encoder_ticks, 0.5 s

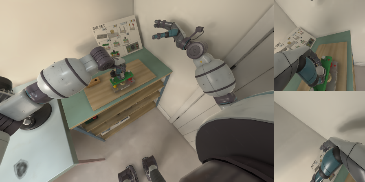R joints 16 42 16 120 -112 28 -110, 680 -373 366, 56 83 -1, 83 -56 6, 119, tips 21 -14 152, 30 130 154, 6 130 155. L joints 83 26 -77 109 42 -69 42, 652 -122 128, 0 -1 -100, -78 63 -1, 34, tips 21 -28 153, 30 -83 155, 5 -82 154. Torso joints 499. Base. Camera 168 -28 653, 50 -22 -84, -40 -92 0
2234,2524,2229,3413,770,2367,797,119,21,-14,152,30,130,154,6,130,155,2987,2347,1173,3283,2528,1269,2529,34,21,-28,153,30,-83,155,5,-82,154,499,0,0,2048

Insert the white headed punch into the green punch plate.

2234,2524,2229,3413,770,2366,797,119,21,-14,152,30,130,154,6,130,155,2989,2348,1165,3280,2524,1277,2532,19,22,-36,152,30,-77,154,6,-80,154,499,0,0,2048
